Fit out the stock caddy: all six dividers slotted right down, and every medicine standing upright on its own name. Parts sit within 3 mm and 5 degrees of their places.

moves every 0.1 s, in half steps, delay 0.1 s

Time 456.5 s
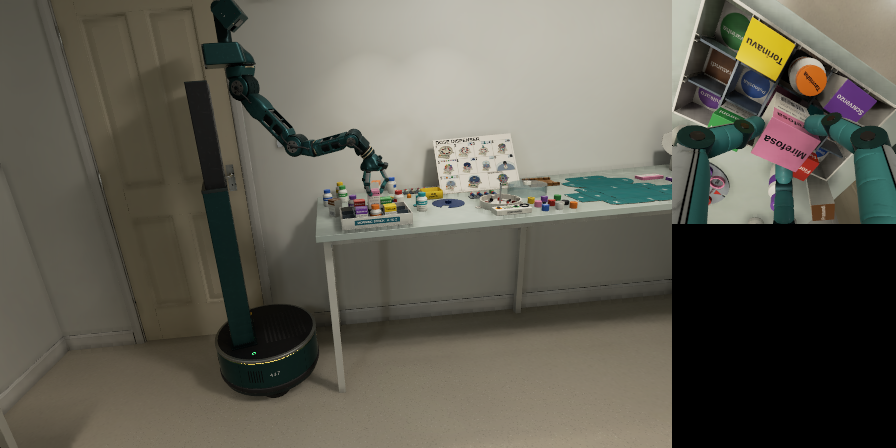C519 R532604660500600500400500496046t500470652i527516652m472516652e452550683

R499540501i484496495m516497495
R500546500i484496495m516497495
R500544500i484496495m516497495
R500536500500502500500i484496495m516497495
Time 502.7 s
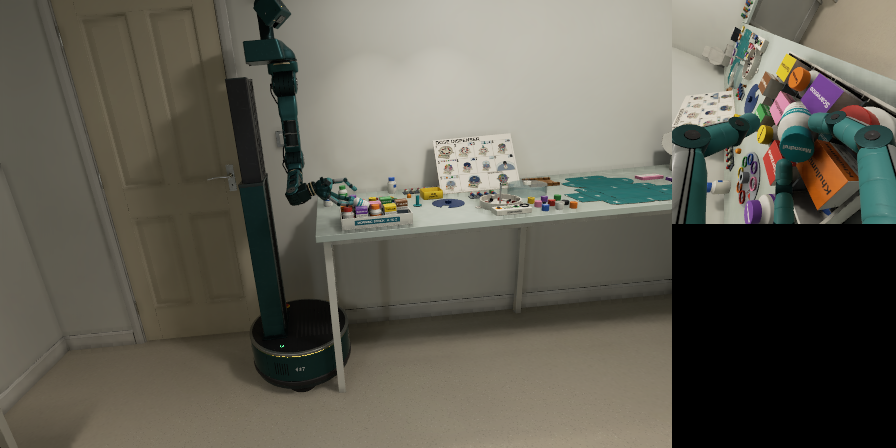C519 R507607656592539504461592499055t500464653i531518653m469518652e444571713

Rt500504500i497498500m502499500
Rt500509500i492496500m507496500
Rt500506500i491495500m509495500
Rt500506500i495497500m504497500
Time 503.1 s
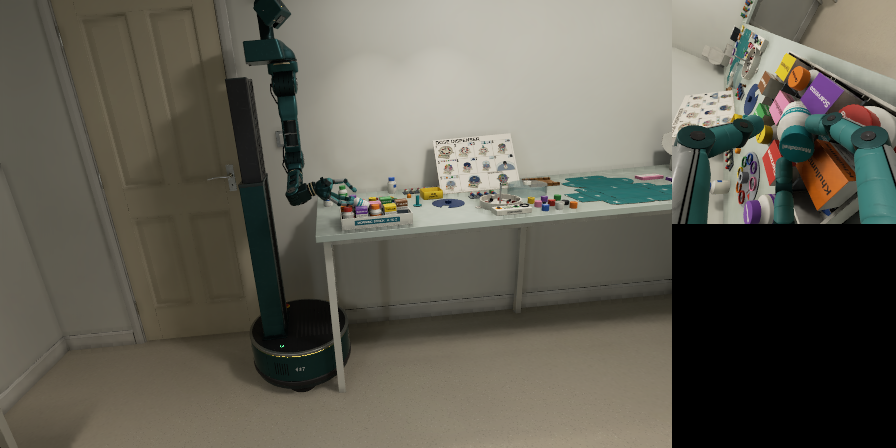C519 R507607656592539504461592499045t500470653i527515653m473516653e444571713

Rt500504500i496498500m504498500
Rt500504498i495497498m504498498
Rt500507497i490494495m510494496
Rt500501500i498499499m503498500
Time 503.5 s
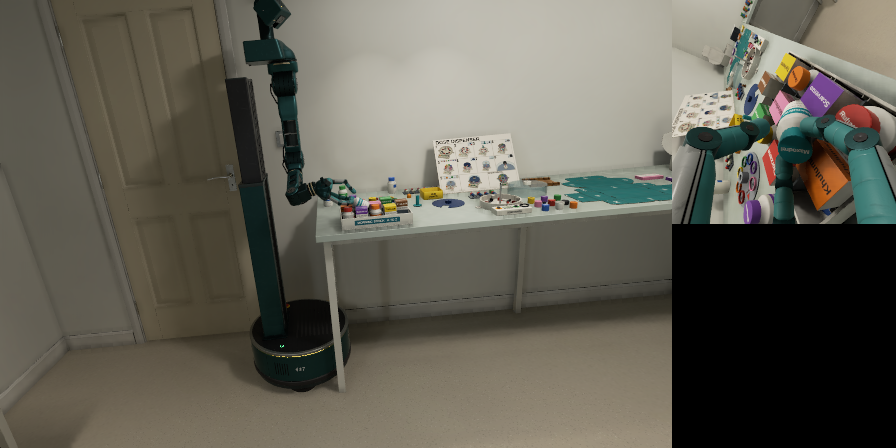C519 R507607656592539504461592499035t500476652i523513653m477514652e444571713

Rt500498501
Ri498499500
Rm504498500
Rm504498499
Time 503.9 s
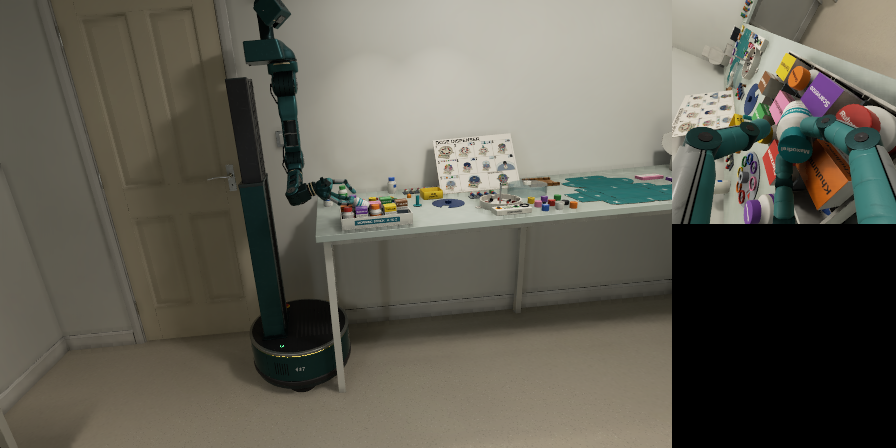C519 R507607656592539504461592499036t500476652i524514653m477513653e444571713

R500494500i496498500
R499486501i495497499m504498498
R498476504
R497472506m504497498
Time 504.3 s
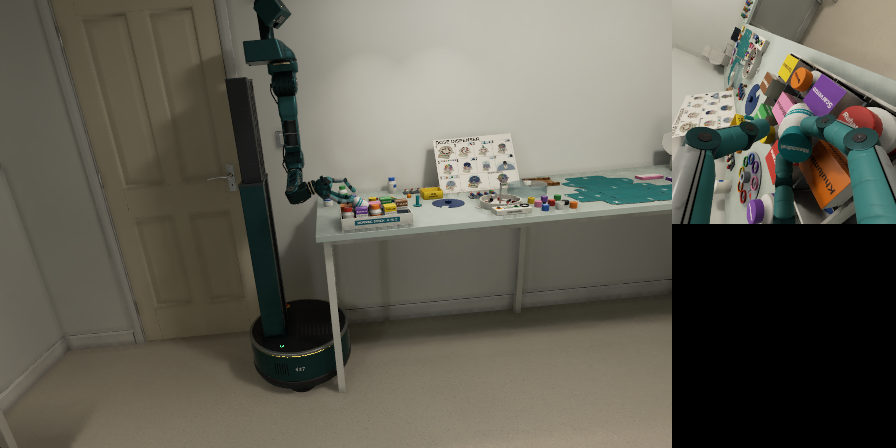C519 R507605656592539504461592498036t500475652i524514654m477513653e444571714

R497482506i494497497
Rm505497498
Ri494496497
Rm506497498
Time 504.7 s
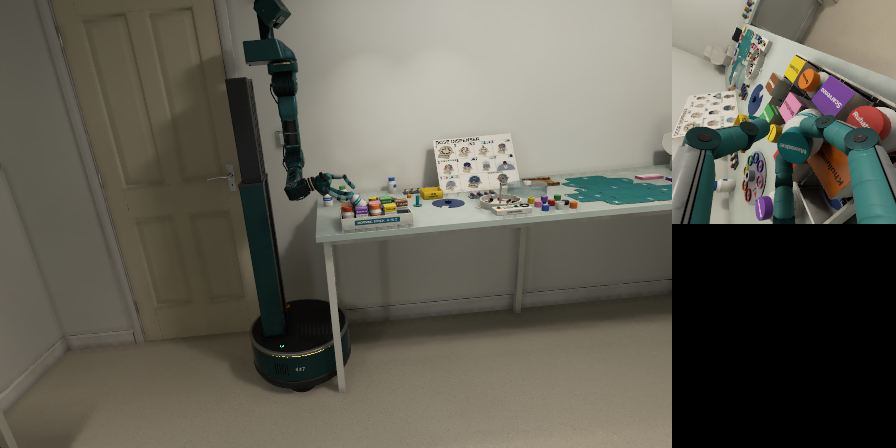C519 R506602657592539504461592499035t500475652i523513653m477513653e444571716

R500498500i493496498
R504492502500496508500
R508488503499490520500m507496498
R510486504498486524500i493496497
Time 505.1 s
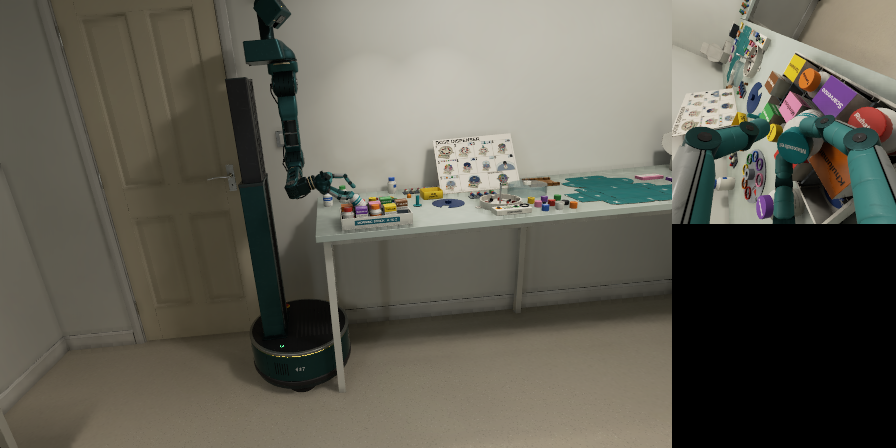C519 R507601657590543505457590498035t500475652i523513653m477513653e444571716

R511484503498486524500m507496497
R513486502497484523500i492495497
R514490503497482523500m508496497
R514492503497482523500i492495497
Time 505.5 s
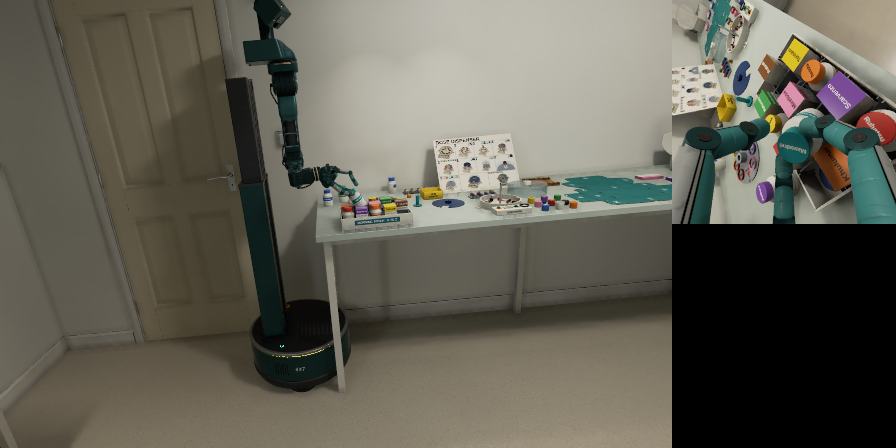C519 R509599658580559514442581490035t500475652i523513653m477513653e443571714

R516494502495480521500
R516496502494480522500m508495497
R516496502494478522500i491495496
R514496503492478521500
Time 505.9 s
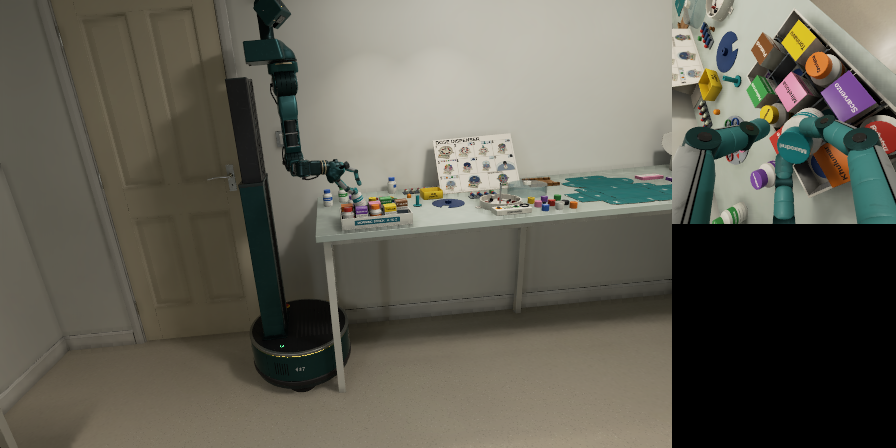C519 R512598659566572522432569477035t500475652i523513653m477513653e444571707

R515498505492478521500m509495496
R517500503490476521500i491495496
R517500503490476521500
R515500505488476520500i490494496m510495496
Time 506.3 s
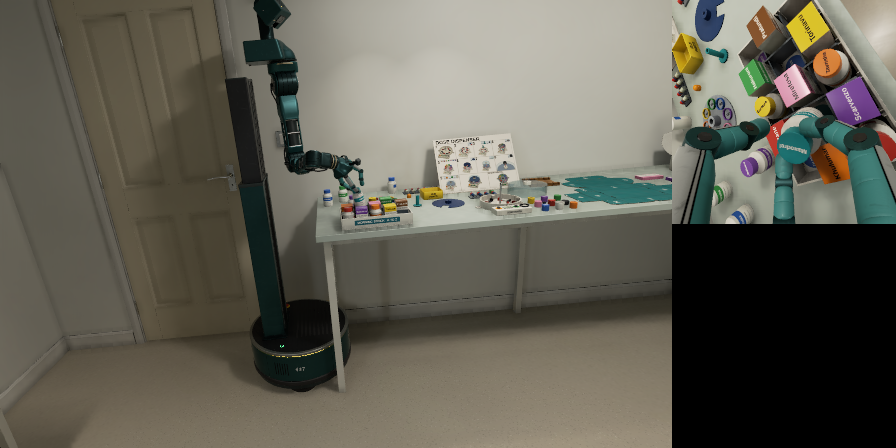C519 R515598660549583527427556460035t500475652i522513653m478513653e447571699

R514502503488476520500
R513504502487474518500
R511504503487474518500m510494496
R510506504487474518500
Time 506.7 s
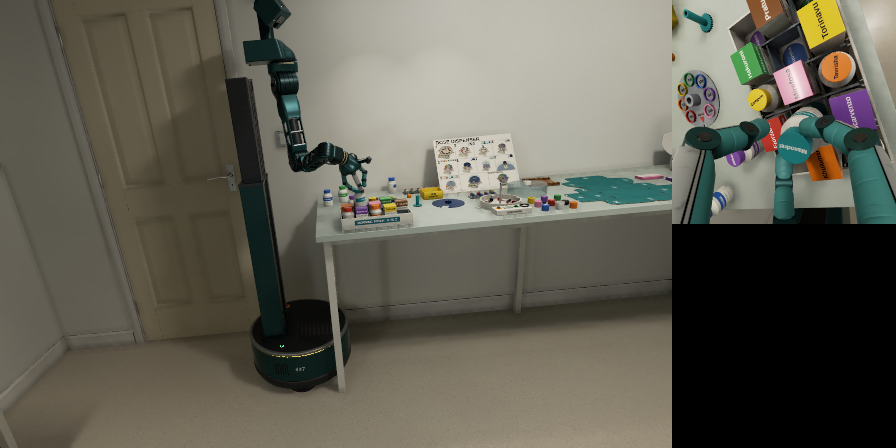C519 R518599661531591526429540442035t500475652i522513653m478513653e453570691

R508506506487476515500i489494496
R506502503490484510500m511494496
hold
hold
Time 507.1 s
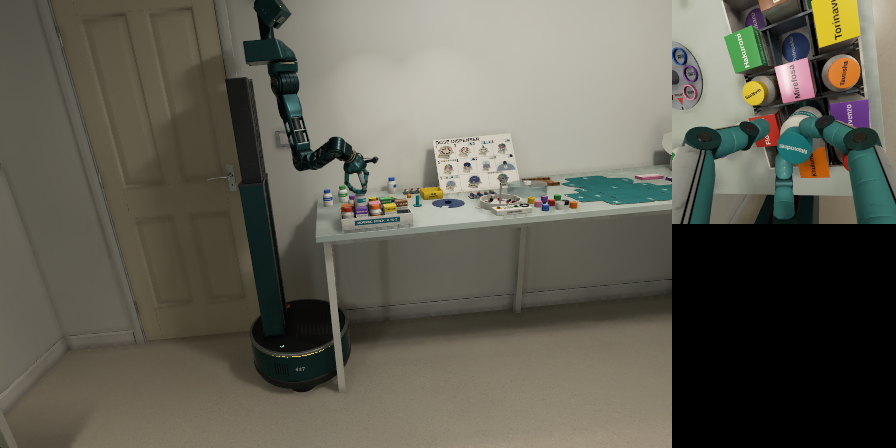C519 R519600662519596521435528429035t500475652i522513653m478513653e458568688

Ri489493495
hold
Ri488493495m511493496
R501502501503502500500
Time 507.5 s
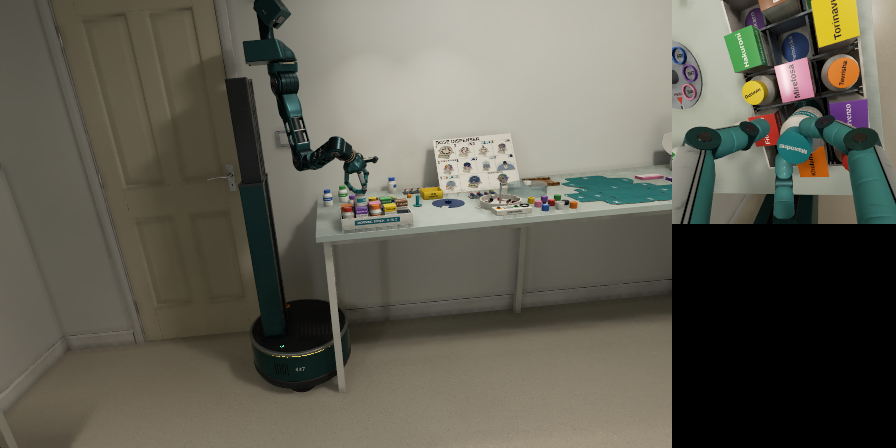C519 R519600662519596521435529429034t500475652i522513653m478513653e458568688

R504508504507508502500m512493495
R507520504507510502500
R503534503
R500544500i487493495
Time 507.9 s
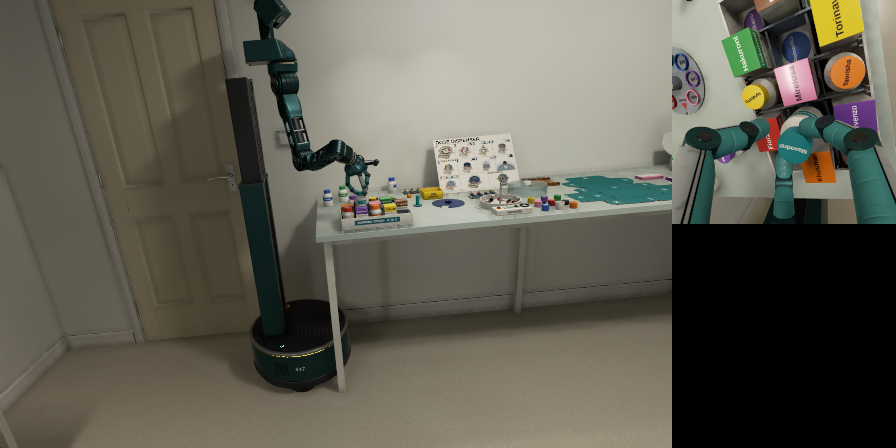C519 R520603662519595524432531434034t500475652i522513653m478513653e458568688

R500548500
R499542501
R499530501i487492494m513493494
R500518500
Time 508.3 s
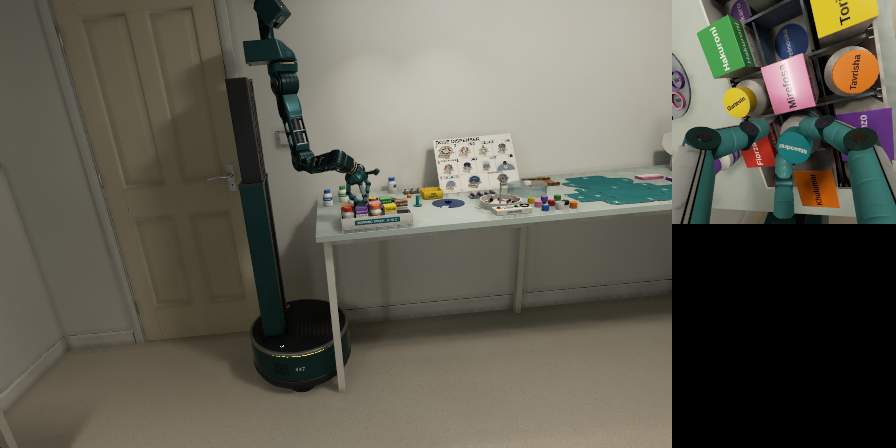C519 R519613662519595524432531434034t500475652i522513653m478513653e457569689

R500508500
R500502500
hold
Rm513492494
hold
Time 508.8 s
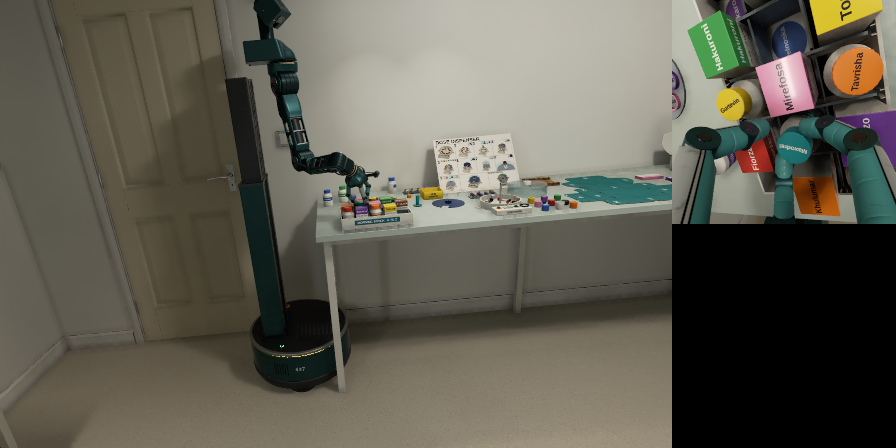C519 R519614662519595524432531434034t500475652i522513653m478513653e457569690

Ri486492493
R500500500
R499498499
R499498496
R500500497i485492494m514492494
R500502500t500494501i491495495m508495495
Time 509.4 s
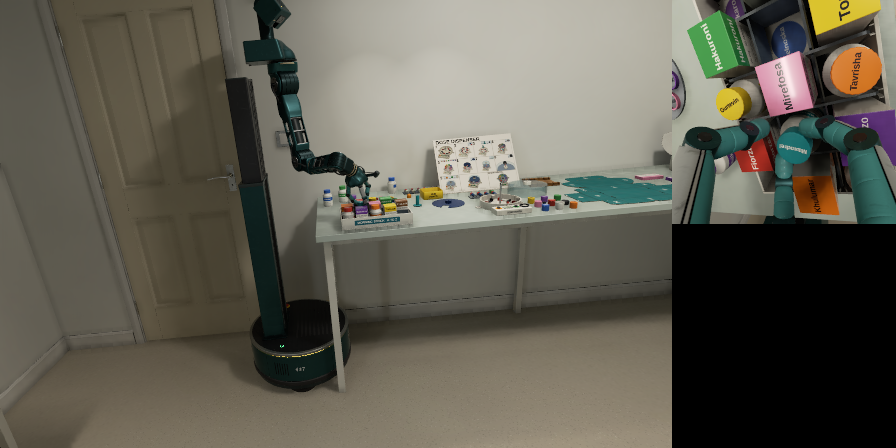C519 R519614662519595524432531434034t500475652i522513652m478513653e457569689

Ri493496495m507496495
Rt500495500m506497495
Ri494497496m505497496
Ri495497497m504497497
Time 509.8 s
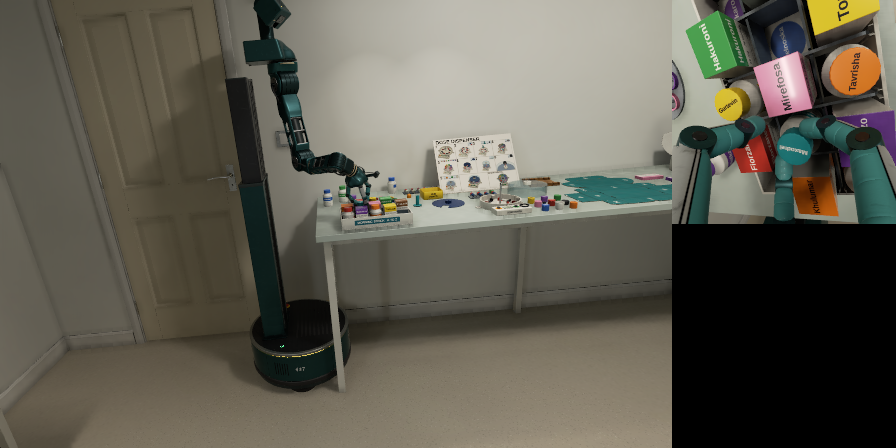C519 R519615662519595524432531434039t500470653i523513651m477513651e457569689

Ri496498498m504498498
Ri497498498m503498499
Ri498499499
Rm502499500
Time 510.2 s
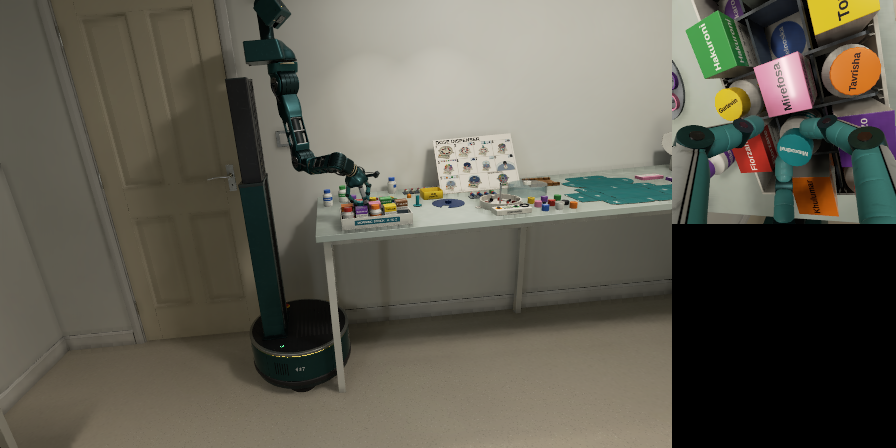C519 R519615662519595524432531434040t500469652i523513650m477513650e457569689

Ri499499500m501499500
Ri499500500m501500500
Ri500500501m500500501
Ri501500501
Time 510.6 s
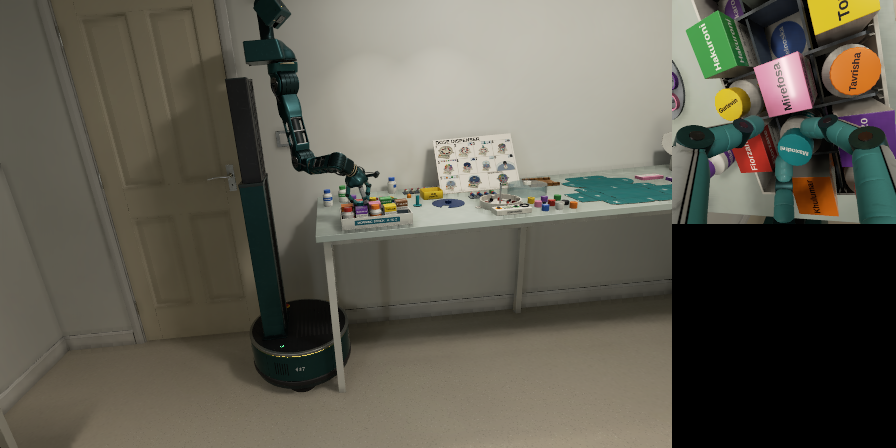C519 R519615662519595524432531434041t500469652i524514651m476514651e457569689

Ri501501501m499500501
Ri502501500m498501500
Ri502501500m498501500
Ri502501500
R500498500i502501501m499501501
Rt500504500i497499501m503498501
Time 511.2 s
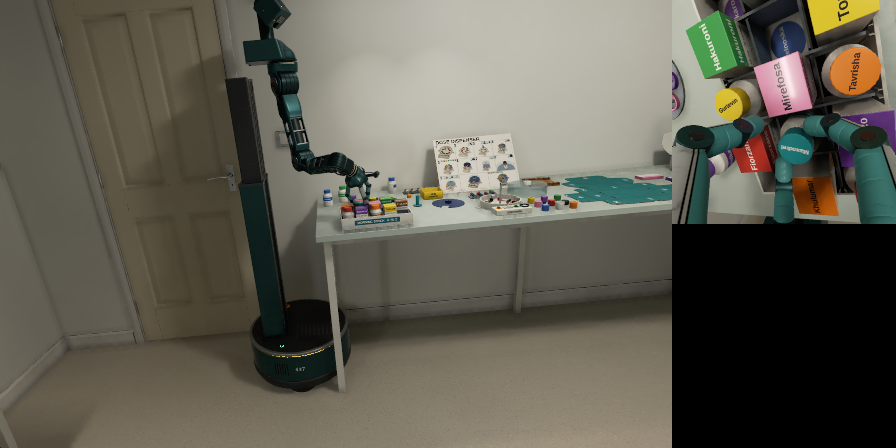C519 R519615662519595524432531434045t500469652i526515652m474515652e457569689

R500498500t500505500
Ri496498500m505497500
Rt500501500m503498499
Rt500504498i493496497m508496496
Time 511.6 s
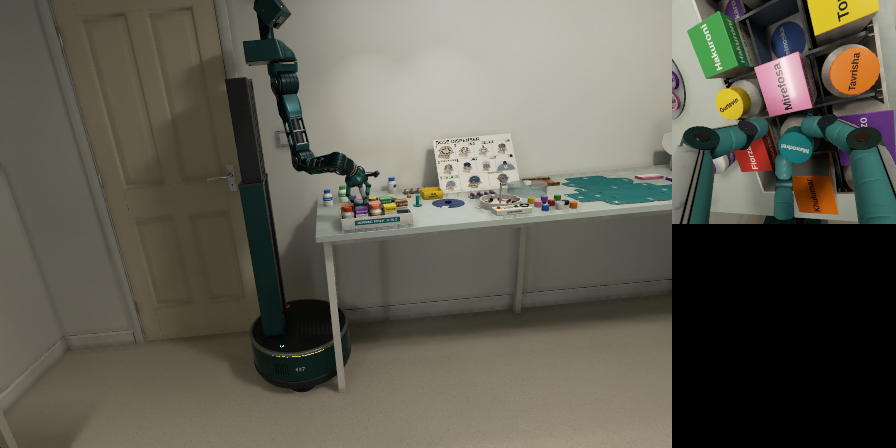C519 R519614662519595524432531434038t500474652i524514653m476514653e457569689

Rt500509496i487492494m513492494
Rt500512495i483490492m516491492
Rt500508497
hold
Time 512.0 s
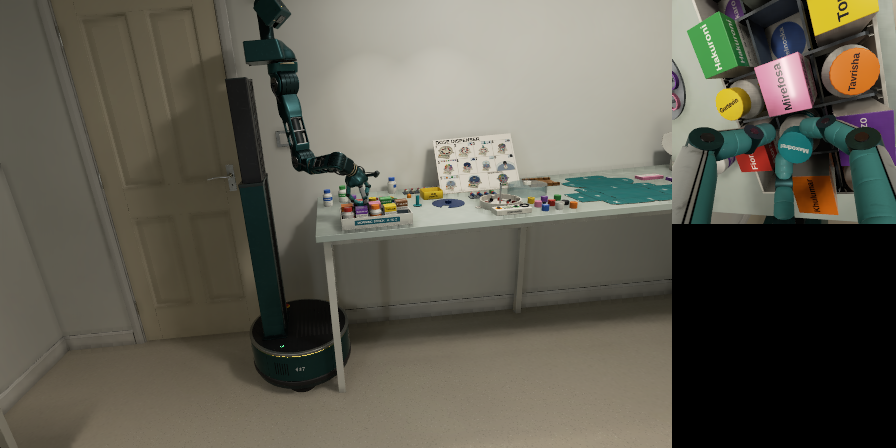C519 R519614662519595524432531434028t500484648i523513652m479512652e457569689

Rt500500501i485491493
R500498500t500499501i486492494m514492494
R500496500t500498501i487492495m513493495
R499494499t500491504i498499501m500500501
R496496496t500491504
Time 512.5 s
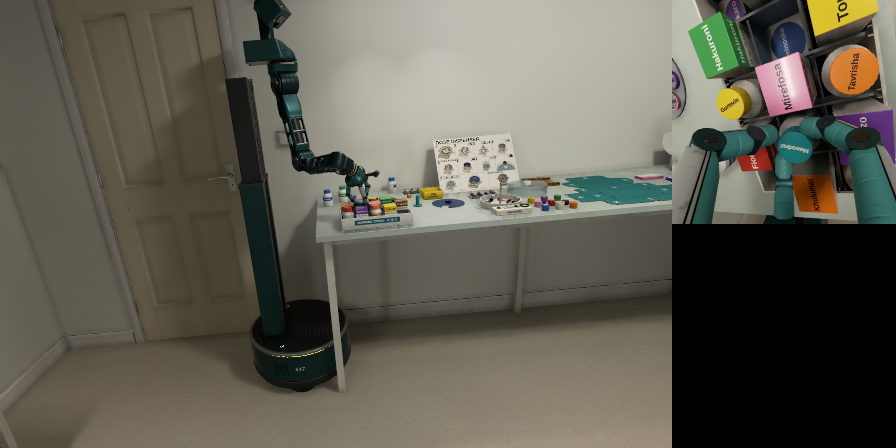C519 R519614662519595524432531434029t500484649i523513652m478512652e457569689

R496500496
Rm502499500
R500504500i496498499
Rm503498499
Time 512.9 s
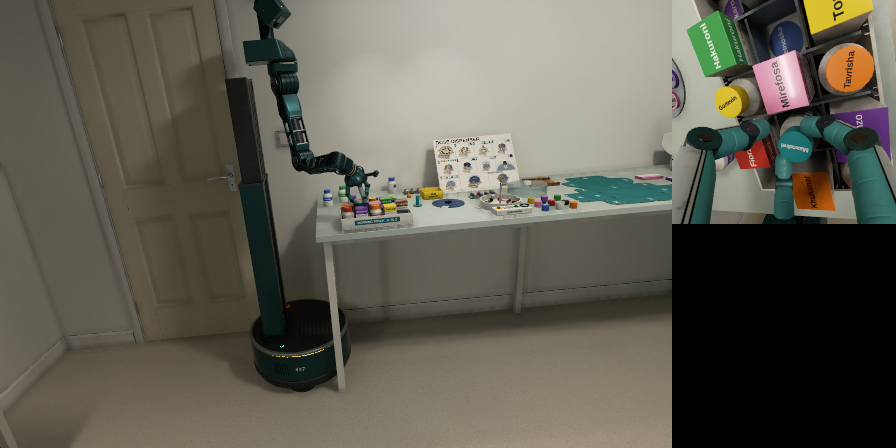C519 R519614661519595524432531434036t500476652i523514654m476514653e457569689

Rt500495500i500500498m500500499
Rt500493500i503502498m497502498
Rt500494500i504502498m496502498
Ri504502499
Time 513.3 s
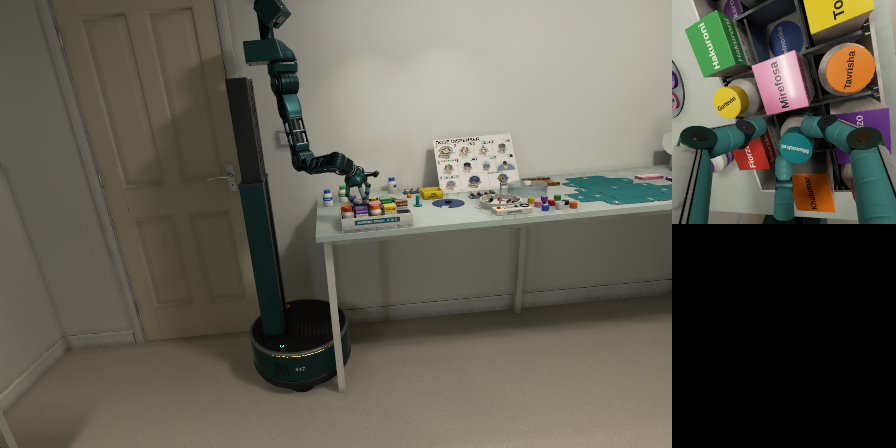C519 R519614661519595524432531434042t500470652i525514652m475515652e457569689

Ri502501500m498501500
Ri501501501m499500501
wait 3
R501476499
R506456500497498503500
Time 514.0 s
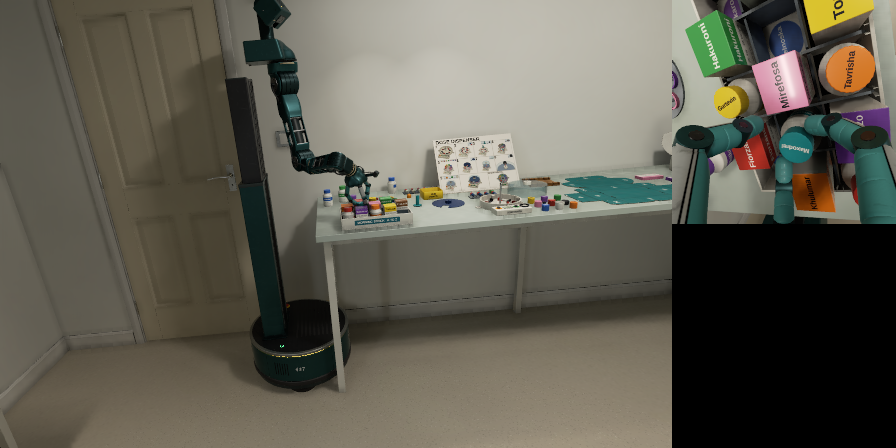C519 R519614661519595524432531434047t500469652i527516652m472516652e457569689

R518456499490494510500
R533472499483490514500t500502500i498499500m502499500
R545488498476488518500t500508500i493496500m507496500
R550500500474488519500t500512500i490494500m510494500
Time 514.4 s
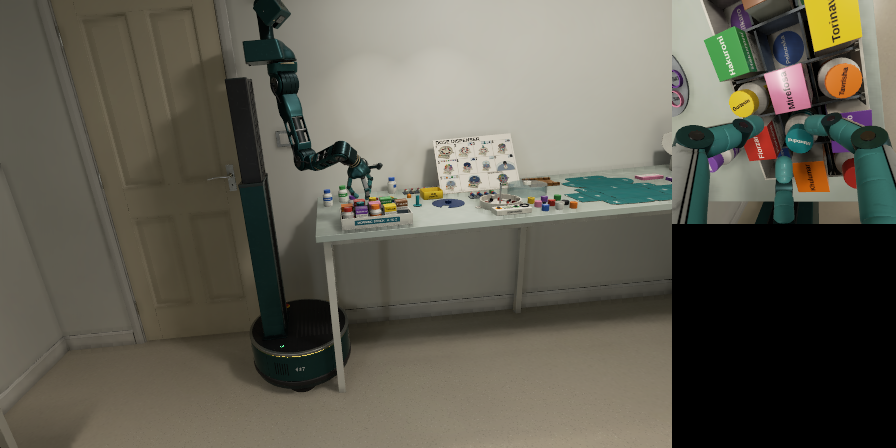C519 R522606661513598518433522429046t500469652i527516652m473516652e461568687

R544504500477488516500t500511500i490494500m511494500
R533504499483490511500t500502499i496498499m504498499
R516502499491496505500t500507497i491495496m509495496
Rt500501500i499500500m501500500
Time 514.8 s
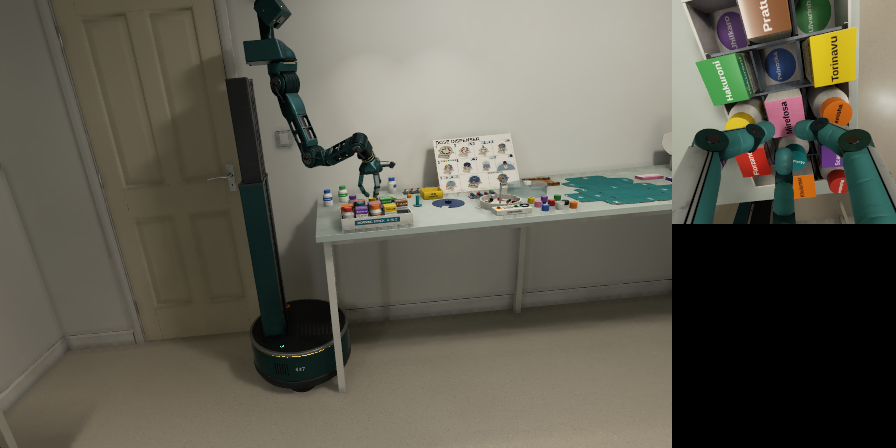C519 R531607660500600501438501421023t500481652i517510652m483510653e470565686

Rt500504499i495497498m506497498
R500500500t500506498i491495496m509495496
R503504500t500500501i501500501m499501501
R507520499t500500501i500500501m501500500
